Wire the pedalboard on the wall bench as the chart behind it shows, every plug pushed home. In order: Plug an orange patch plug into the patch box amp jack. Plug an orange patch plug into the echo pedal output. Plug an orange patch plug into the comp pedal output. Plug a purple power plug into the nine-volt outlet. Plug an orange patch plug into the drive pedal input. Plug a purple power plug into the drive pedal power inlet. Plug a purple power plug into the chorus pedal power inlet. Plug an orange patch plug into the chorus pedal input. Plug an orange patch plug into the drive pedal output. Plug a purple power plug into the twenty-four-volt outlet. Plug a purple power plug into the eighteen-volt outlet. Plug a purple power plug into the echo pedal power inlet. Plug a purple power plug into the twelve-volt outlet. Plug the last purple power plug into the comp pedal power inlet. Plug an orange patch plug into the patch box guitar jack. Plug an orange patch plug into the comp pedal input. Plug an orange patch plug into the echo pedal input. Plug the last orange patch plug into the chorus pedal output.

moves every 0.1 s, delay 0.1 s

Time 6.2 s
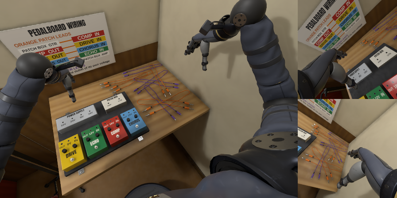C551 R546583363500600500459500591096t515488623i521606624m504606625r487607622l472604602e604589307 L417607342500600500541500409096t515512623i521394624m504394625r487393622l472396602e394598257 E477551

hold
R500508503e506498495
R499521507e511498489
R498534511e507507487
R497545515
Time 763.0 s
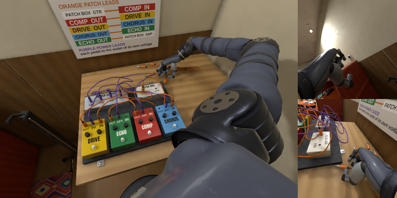C552 R522636384489589456403501526014t517527607i518567608m506543574r490540566l478539560e584564338 L366582256437550559536587466034t515487610i515420610m507457574r490460566l479461560e404592139 E454552

R499510496
R499506498
R500504499
hold
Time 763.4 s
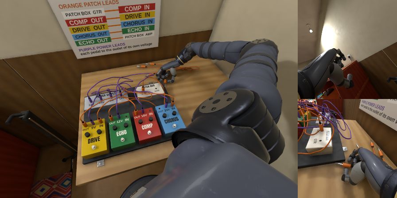C552 R522640383489589456403501526014t517527607i518567608m506543574r490540566l478539560e584565338 L366582256437550559536586465034t515487610i515420610m507457574r490460566l479461560e404592139 E454552

hold
Rt500505500i500496500
Ri500495500
Ri500495500
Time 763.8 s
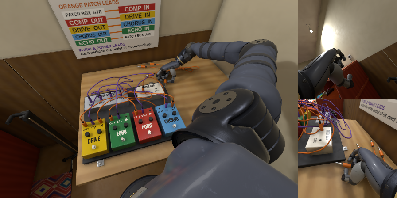C552 R522641383489589456403501526013t518527607i518567608m506543574r490540566l478539560e584565338 L366582256437550559536586466034t515487610i515420610m507457574r490460566l479461560e404592139 E454552

Ri501495500
Rt500501500i501495500
Rt500502500i501495500
Rt500503500i501495500
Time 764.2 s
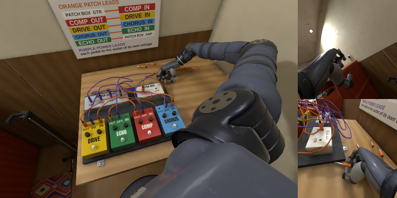C552 R522641383489589456403501526005t518532607i518560608m506543574r490540566l478539560e584565338 L366582256437550559536586466034t515487610i515420610m507457574r490460566l479461560e404592139 E454552

Rt500500499i500499499
Rt500503498i500496498m500500499r500500499l501500499
Rt500505497i500494497m500500497r500500497l501500497
hold
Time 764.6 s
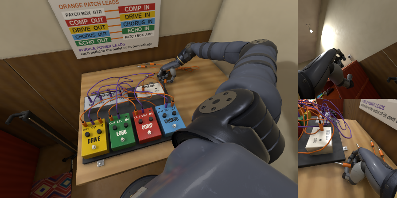C552 R522641383489589456403501526003t518532606i518558608m506543573r490540565l479539559e584565338 L366582256437550559536586466034t515487610i515420610m507457574r490460566l479461560e404592139 E454552

Ri501495498m500500497r500500497
Rt500505498m500500497r500500497l501500498
Rt500503498i501496498m500500497l500500498
Rt500502499i500497499m500500497r500500497l500500498
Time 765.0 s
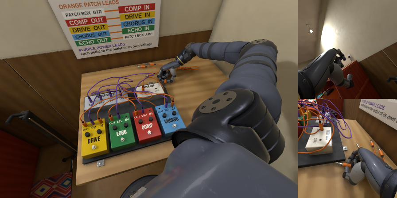C552 R522641383489589456403501526002t518533606i519557608m506543569r490540562l479539556e584565338 L366582256437550559536587466034t515487610i515420610m507457574r490460566l479461560e404592139 E454552

Rt500503498i500496498r500501498l500501499
R499496500500501501500t500506497i501493496l500501499
R499492500t501510495i502490494m500501498r500501499l500501499
R500483501m500501498r500501498l500501498
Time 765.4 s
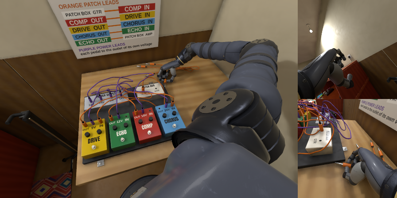C552 R522640383488589456404500527002t517533606i518557608m506543567r490541559l479540554e584565337 L366582256437550559536586465034t515487610i515420610m507457574r490460566l479461560e404592139 E454552

R500475502i502490495m500500497
R501470504m500501498r500501498l500501498
R501471505m500501498
R501482503
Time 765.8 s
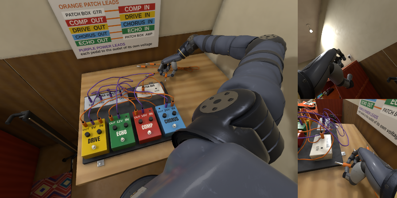C552 R522629384488589456404500527002t518533607i519556608m506545564r490542557l478542552e586561336 L366582256437550559536587466034t515487610i515420610m507457574r490460566l479461560e404592139 E454552

R501494501r499501499l500500499
hold
hold
R497487495503499500500
R494473489506497499500
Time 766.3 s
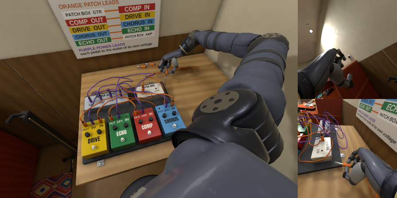C552 R522625384488589456404500527003t518534607i519557608m506545563r490543556l478542551e588558335 L366582256437550559536586465034t515487610i515420610m507457574r490460566l479461560e404592138 E454552

R492460485509495498500
R490454482510493498500
R490453481512492498500
R490458481514491498500t501511494i502490494e513483484
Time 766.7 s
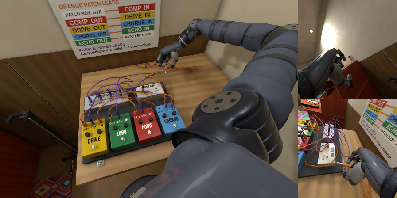C552 R519610379492594467402499520003t518534607i519556608m506545563r490543556l478542551e592551331 L366582256437550559536587466034t515487610i515420610m507457574r490460566l479461560e404592139 E454552

R491469484515491499500t501512494i502489494e511488486
R493481487516491499500t501513493i502488493e509491488
R494491490516491499500
R495496491515491500500
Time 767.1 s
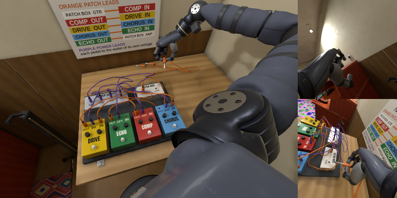C552 R516597373498599489400498506002t518534607i519556608m506545563r490543556l478542551e597544325 L366582256437550559536587466034t515487610i515420610m507457574r490460566l479461560e404592139 E454552

R496499492515490501500t502510495i499491495m500500499r500501499
R496500492516490502500
R496500492516491502500
R496499491515491502500
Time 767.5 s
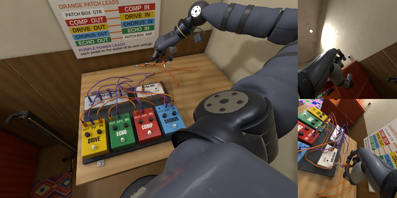C552 R513596370496599516401498489002t518534607i520556608m506545562r490543556l478542551e601540319 L366582256437550559536586466034t515487610i515420610m507457574r490460566l479461560e404592139 E454552

R496499492515491503500
R497500492516491504500
R497500492516490504500
R496500492515490505500
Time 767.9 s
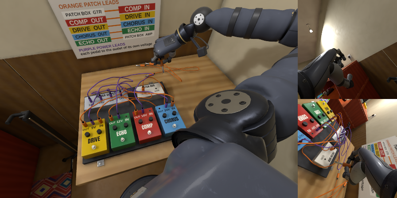C552 R511595367488592537403497475002t518533607i519556608m506545562r490544556l478542551e604538313 L366582256437550559536586466034t515487610i515420610m507457574r490460566l479461560e404592139 E454552

R496500492515491505500
R497500492515491506500
R497500492514490506500
R496500492514490507500
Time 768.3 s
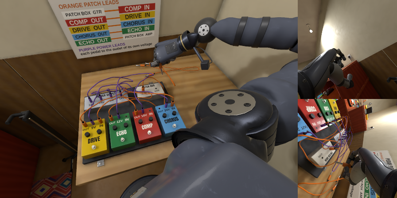C552 R509595364474580554408497460002t518533607i519556608m506545562r490544556l478542551e608540307 L366582256437550559536586465034t515487610i515420610m507457574r490460566l479461560e404592139 E454552

R496501492514491508500
R497501492514491508500
R497506492514490508500
R497513494513490508500
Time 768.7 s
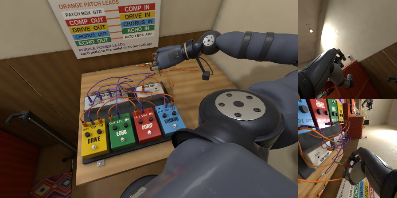C552 R507594361459565564414496449002t518533607i519556608m506545562r490544556l478542551e611546302 L366582256437550559536586465034t515487610i515420610m507457574r490460566l479461560e404592139 E454552

R498525495512491508500
R499534497511492507500
R499534498507495505500
R500528499503497502500t501512493i501489494e498531494
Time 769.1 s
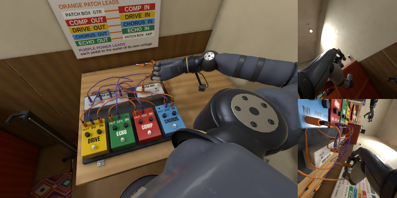C552 R506605359442546568423497436002t518533607i519556608m506545562r490544556l478542551e613567298 L366582256437550559536586465034t515487610i515420610m507457574r490460566l479461560e404592139 E454552

R500517499t502514492i502487493e498520496
Rt502516490i503486491e499506499
R500500499500500500500t502517490i503485491
Rt501513493i502488493
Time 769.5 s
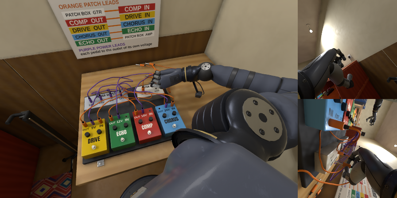C552 R506612359441544567424497435002t518534606i519556608m506545562r490544556l478542551e612572296 L366582256437550559536586465034t515487610i515420610m507457574r490460566l479461560e404592139 E454552

R500500500t501510495i502491495
hold
hold
hold
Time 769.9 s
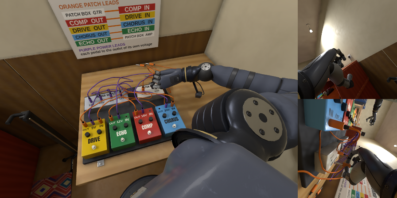C552 R506612359441544568424497435002t518534607i521556608m506545562r490544556l478542551e612572296 L366583256437550559536586465034t515487610i515420610m507457574r490460566l479461560e404592139 E454552

hold
R499504499
R498508499
R499506500
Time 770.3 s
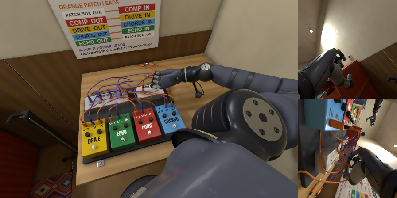C552 R505612359441544567424497435002t518534607i520556608m506545562r490544556l478542551e612573297 L366583256437550559536586466034t515487610i515420610m507457574r490460566l479461560e404592139 E454552

hold
hold
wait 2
R501501501
R501502501
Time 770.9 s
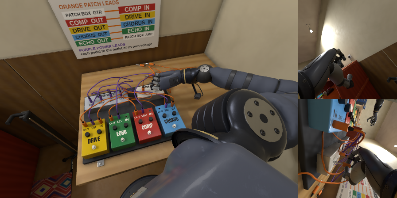C552 R505614359441544567424497435002t518534607i520556608m506545562r490544556l478542551e612573297 L366583256437550559536586466034t515487610i515420610m507457574r490460566l479461560e404592139 E454552

R500502501
R500503500
R500503500
R500503500
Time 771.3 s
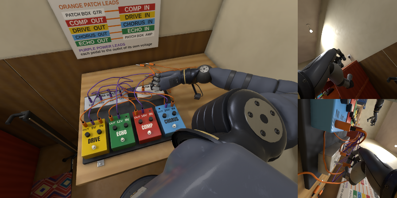C552 R505615359441544568424497435002t518534607i520556608m506545562r490544556l478542551e612574297 L366583256437550559536586466034t515487610i515420610m507457574r490460566l479461560e404592139 E454552

Rt502512494i500489494
Rt503514492i501487492
Rt504516491i503485491
Rt504518490i504484490
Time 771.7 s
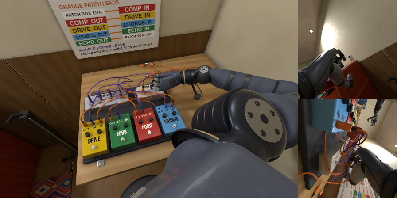C552 R505615359441544568424497435002t517534606i518556608m506545562r490544556l478542551e612574297 L366583256437550559536587466034t515487610i515420610m507457574r490460566l479461560e404592139 E454552

Rt504521487i504481487
R501503500
R503505500
R503507500500500500500
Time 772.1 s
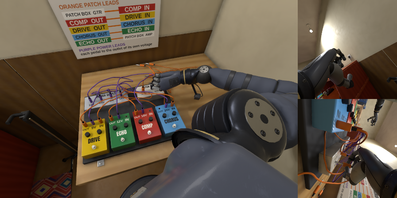C552 R505615359441544568424497435002t517534606i519556608m506545562r490544556l478542551e612575297 L366583256437550559536587466034t515487610i515420610m507457574r490460566l479461560e404592139 E454552

R500500501
R500500500
hold
hold
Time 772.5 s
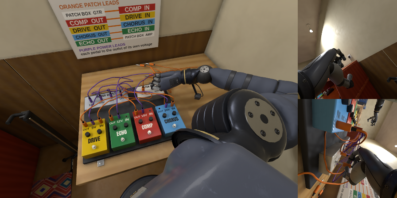C552 R506615359441544568424497435002t518534606i519556608m506545562r490544556l478542551e612574296 L366583256437550559536586466034t515487610i515420610m507457574r490460566l479461560e404592139 E454552

hold
hold
R500499500
R500496499
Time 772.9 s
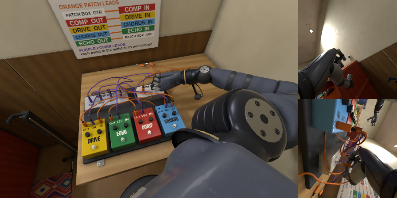C552 R506615359441544568424497435002t518534606i519556608m506545562r490544556l478542551e612574296 L366583256437550559536587466034t515487610i515420610m507457574r490460566l479461560e404592139 E454552

R498496500t503518489i503483489
R497498501t502514492i502487492
R497500502t501509495i501491495m500500499r500500499l500501499
R498501502
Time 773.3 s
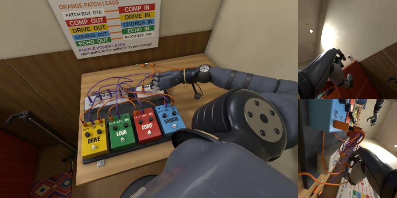C552 R505614359441544568424497435002t519534606i519556608m506545562r490544556l478542551e612574297 L366583256437550559536587466034t515487610i515420610m507457574r490460566l479461560e404592139 E454552

R498501501m500500501
Rm500500501l501499501
R500500499
hold
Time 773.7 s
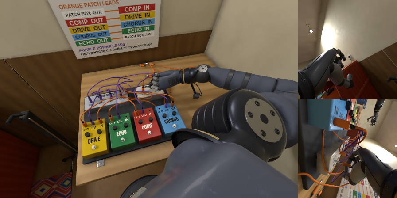C552 R504614359441544568424497435002t519534606i518556608m506545562r490543555l478542550e611574298 L366583256437550559536586466034t515487610i515420610m507457574r490460566l479461560e404592139 E454552

hold
R502500501
R503500502
hold
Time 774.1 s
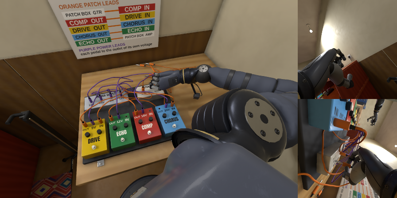C552 R505614359441544568424497435002t519534606i518556608m506545562r490543555l478542551e611574298 L366583256437550559536586465034t515487610i515420610m507457574r490460566l479461560e404592139 E454552

R501502501
R500504500
R500504500
R500502500
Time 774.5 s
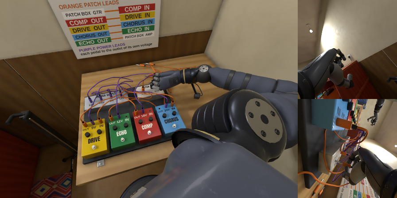C552 R505615360441544568424497435002t519534606i518556608m506545562r490543555l478542551e611575297 L366583256437550559536586466034t515487610i515420610m507457574r490460566l479461560e404592139 E454552

hold
hold
hold
R501501498
R503502496
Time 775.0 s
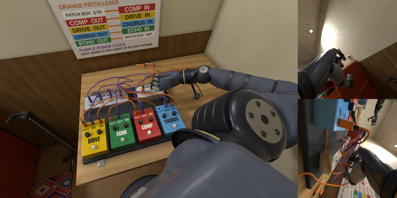C552 R505616360441544568424497435002t519534606i518556608m506545562r490543555l478542551e611575297 L366583256437550559536586466034t515487610i515420610m507457574r490460566l479461560e404592139 E454552

R503504498
R502505500
R501506501
R501506501
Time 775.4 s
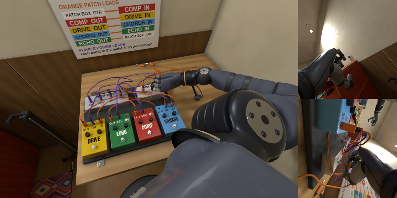C552 R506617359441544568424497435002t519534606i518557608m506545562r490543555l478542551e611576296 L366583256437550559536587466034t515487610i515420610m507457574r490460566l479461560e404592139 E454552

R502506501t500511495i502488493r500500501
R502507501t501513494i503486492
R501508502t501515492i502484489e498510497
R502508503t501518489i499482487e498511496
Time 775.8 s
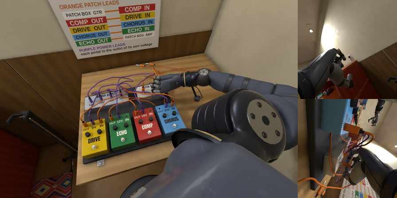C552 R506620359440544567424497435002t518534606i522557609m506545562r490543556l478542551e611579295 L366583256437550559537586466034t515487610i515420610m507457574r490460566l479461560e404592139 E454552

R502507502t503520488i503480486
R502508502
R501510501
R501511501
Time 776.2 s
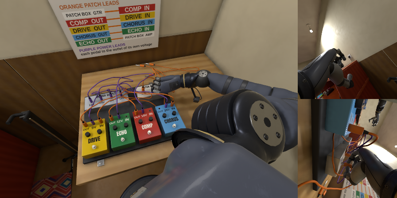C552 R506621360440543568424497435001t515535605i518557608m506545562r490543556l478542551e611581295 L366583256437550560536587466034t515487610i515420610m507457574r490460566l479461560e404592139 E454552

R502512502
R502510502
hold
hold
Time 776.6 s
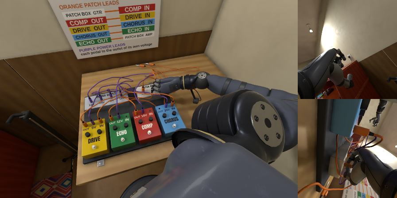C552 R506624359440543568424497435001t515535605i518557608m506545562r490543556l478542551e610582295 L366583256437550559537587466034t515487610i515420610m507457574r490460566l479461560e404592139 E454552

hold
hold
R501499502t504517491i504483489m500500501l500500501
R501495502t503504500i501497497m500499505r500500503l501499503
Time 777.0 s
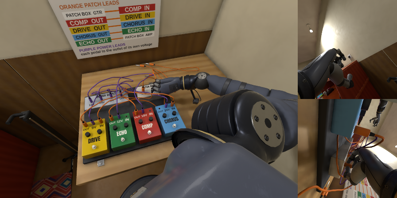C552 R506624360440543568424497435001t515535605i518557608m506545562r490543556l478542551e610582295 L366583256437550559536587466034t515487610i515420610m507457574r490460566l479461560e404592139 E454552

R501495502t500486504i498516502m500498510r500496506l501498507
Rt498480504i497522502m500500508r500496507l500498505
Rt497479503i496524502m500500506r500498506l500499503
R501499499t499487501i498512500m500500503r500500504l500500502
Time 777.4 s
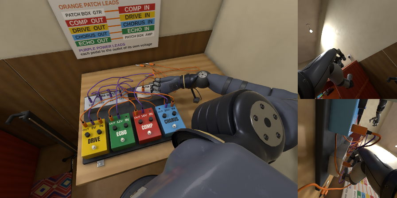C552 R506622360441544568424497435017t516525609i517570610m506544571r490540562l479539556e610581295 L366583256437550559536587466034t515487610i515420610m507457574r490460566l479461560e404592139 E454552

R506497494t500495500i500503500r500500502
R511495488t500499499r500500502
R513488485497500497500m500500501l501500501
R512480486493500494500
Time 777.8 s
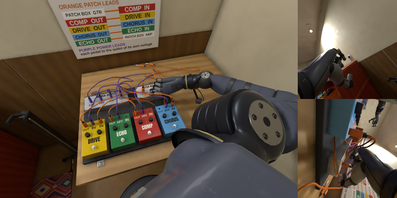C552 R509621357441544568424497435035t515513610i515581610m506544574r490540565l478539558e612580290 L366583256437550559536586465034t515487610i515420610m507457574r490460566l479461560e404592138 E454552

R507476490489500491500
R503475495488500490500l500500501
R501475497487500489500
R501476498487500489500
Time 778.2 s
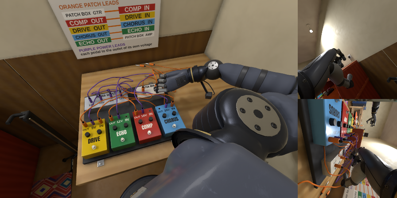C552 R513612352447560560424498436034t515513609i516580610m506544574r490540566l479539559e615565292 L366583256437550559536587466034t515487610i515420610m507457574r490460566l479461560e404592139 E454552

R500478499487500489500
R500478500488500489500
R500478500488500489500
R500478500487501489500
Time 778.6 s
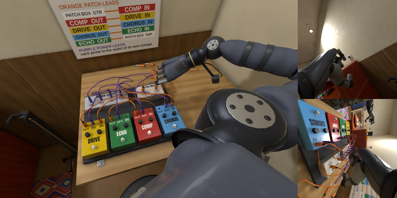C552 R514601351461580545423499436034t515513609i516580610m506544574r490540566l479539560e612553302 L366583256437550559536587466034t515487610i515420610m507457574r490460566l479461560e404592139 E454552

R500479500487501489500
R500480500488500490500
R500483500490500492500
R500488500493500494500
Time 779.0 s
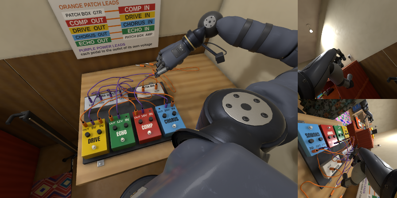C552 R514592351474592530423499436034t515513609i516580610m506544574r490540566l479539560e607551311 L366583256437550559536587466034t515487610i515420610m507457574r490460566l479461560e404592139 E454552

R500494500496500497500
R500498500
hold
hold
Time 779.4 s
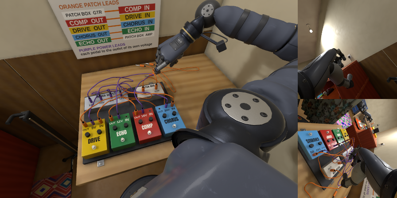C552 R515590350478594525423499437034t515513609i516580610m506544574r490540566l479539560e606551313 L366583256437550559536586466034t515487610i515420610m507457574r490460566l479461560e404592139 E454552

R500499500e499495500 L500499500
R500495500e500492500 L500495500e500495500
R500490500e500489500 L500490500e500490500
R500485500e500484501 L500485500e500485500
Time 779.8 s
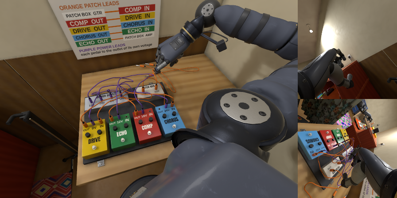C552 R515590350478594525423499437034t515513609i516580610m506544574r490540566l479539560e606551313 L366582256437550559536586466034t515487610i515420610m507457574r490460566l479461560e404592139 E454552

R500480500e500482501 L500480500e500481500
R500476499e500479501 L500475500e499476500
R500474499e500478501 L500474500e498475500
R500475500e499478501 L500476500e498476500
